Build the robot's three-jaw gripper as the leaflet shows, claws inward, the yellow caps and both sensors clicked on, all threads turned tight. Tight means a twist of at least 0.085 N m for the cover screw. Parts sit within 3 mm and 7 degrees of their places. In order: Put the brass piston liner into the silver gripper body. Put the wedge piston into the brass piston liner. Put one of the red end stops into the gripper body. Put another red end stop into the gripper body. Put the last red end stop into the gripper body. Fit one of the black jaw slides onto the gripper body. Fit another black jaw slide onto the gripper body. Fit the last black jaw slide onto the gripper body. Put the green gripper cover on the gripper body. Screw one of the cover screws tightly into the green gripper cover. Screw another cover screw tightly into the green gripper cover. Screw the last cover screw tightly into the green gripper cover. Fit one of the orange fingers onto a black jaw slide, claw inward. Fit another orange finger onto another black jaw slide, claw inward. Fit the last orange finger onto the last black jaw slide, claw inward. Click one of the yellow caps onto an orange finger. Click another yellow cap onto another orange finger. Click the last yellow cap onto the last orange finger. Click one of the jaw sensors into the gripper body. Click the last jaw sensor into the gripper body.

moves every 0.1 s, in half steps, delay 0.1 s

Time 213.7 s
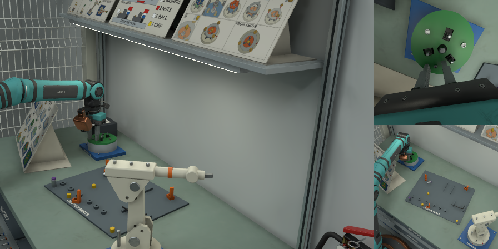C519 R396686711500600500591500459029

R510450439500494500500
R519462401502488499500
R528478370502482499500
R531490355500478500500
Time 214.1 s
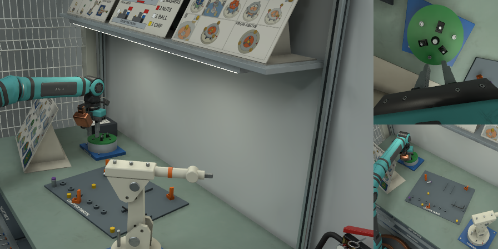C519 R399679700500600500593500463029

R532496349500474500500
R536496348499472498500
R549496351499470498500
R565498359498470499500
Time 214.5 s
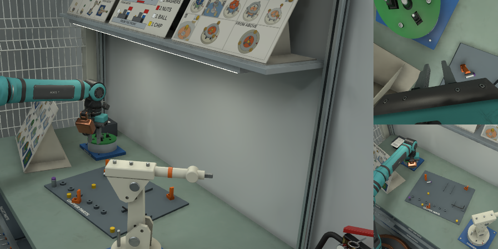C519 R404678676500600501597501477029

R588500375498468500500
R607500389498466500500
R618498397498464498500
R623498401498464498500
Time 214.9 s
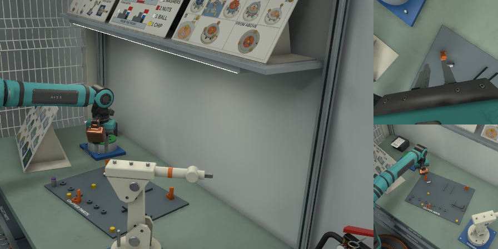C519 R419679655499600501600501495029

R624498404498464498500
R625498404498464498500
R626498404498466498500
R626498404500466498500
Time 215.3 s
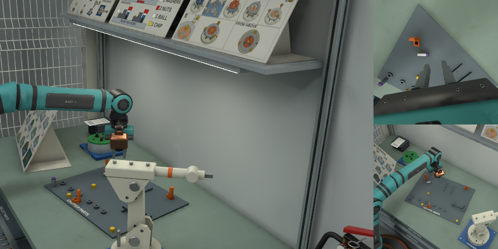C519 R440678639499600500599501516029

R626498406500468498500
R627498407499468498500
R627498406498470499500
R627498406498472499500
